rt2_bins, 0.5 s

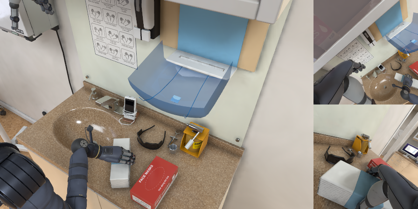R 483 -175 54, 30 -11 -95, 51 -82 26, 96, tips 15 -12 123, 21 106 124, 4 106 125, -12 107 122, -28 104 102. L 372 -31 744, 0 0 -100, -100 0 0, 96, tips 15 12 123, 21 -106 124, 4 -106 125, -13 -107 122, -28 -104 102. Camera -34 -695 1042, 63 39 -67, 53 -85 0

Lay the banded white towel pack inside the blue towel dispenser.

0 128 128 128 128 128 128 25 128 133 129 128 122 129 128 116 128 128 118 128 128 125 130 128 128 128 128 128 128 0 128 128 128 128 128 128 128 128 128 128 128 128 128 128 128
